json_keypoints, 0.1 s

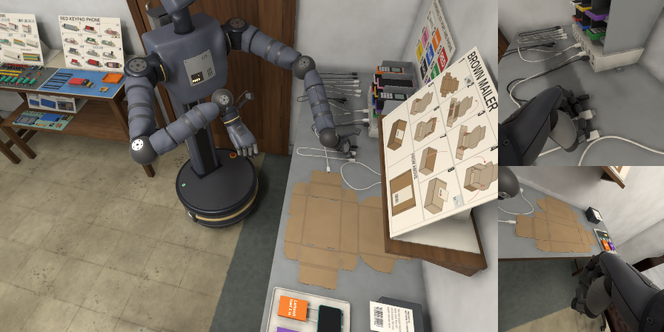R 504 -58 968, 0 0 -100, 100 0 0, 12, tips 17 28 106, 17 66 108, 6 44 74, -10 40 66, -22 39 60. L 659 375 781, 45 27 -85, 66 -74 12, 3, tips 18 -33 106, 19 -60 108, 7 -43 71, -10 -40 63, -21 -40 57. Base. Camera 1133 -464 1804, -54 34 -77, 60 80 -6
{"right": {"points": [504.5, -58.1, 1088.4, 488.4, -58.1, 968.4, 520.5, -58.1, 968.4], "thumb": [17.1, 27.8, 106.5], "index": [17.3, 66.2, 107.5], "middle": [6.3, 43.6, 73.9], "ring": [-9.9, 39.9, 66.0], "little": [-21.7, 39.0, 59.5]}, "left": {"points": [605.1, 343.2, 883.4, 667.0, 366.4, 782.6, 651.6, 383.9, 779.9], "thumb": [18.5, -33.2, 105.5], "index": [19.3, -60.0, 107.5], "middle": [6.7, -43.3, 70.9], "ring": [-9.6, -40.2, 63.1], "little": [-20.8, -39.5, 56.9]}, "base": [0.0, 0.0, 0.000]}

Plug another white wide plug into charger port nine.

{"right": {"points": [504.5, -58.0, 1088.7, 488.2, -58.1, 968.7, 520.6, -58.0, 968.7], "thumb": [16.7, 27.0, 106.3], "index": [16.9, 66.2, 107.5], "middle": [6.0, 43.8, 73.3], "ring": [-10.0, 39.9, 66.1], "little": [-21.1, 39.0, 58.8]}, "left": {"points": [605.7, 342.7, 907.3, 665.9, 367.8, 806.1, 652.8, 382.8, 803.9], "thumb": [19.5, -48.2, 98.5], "index": [21.3, -44.0, 99.5], "middle": [6.7, -43.3, 67.9], "ring": [-9.7, -40.6, 61.0], "little": [-20.4, -39.5, 55.8]}, "base": [0.1, 0.0, 0.000]}
